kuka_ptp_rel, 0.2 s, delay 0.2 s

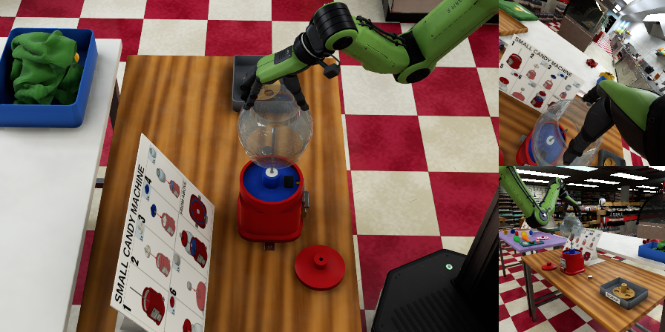R joints 19 18 118 -104 28, 519 -279 388, 0 0 -100, 87 -49 0, 96, tips 15 -15 122, 21 101 126, 4 100 126, -12 97 122. Torso joints 897. Base. Camera 991 616 1406, -27 -58 -77, -91 42 1

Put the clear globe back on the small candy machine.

PTP_REL {A1 -2.94, A2 -0.37, A3 -3.31, A4 6.60, A5 -0.26}
GRIP(84.6)
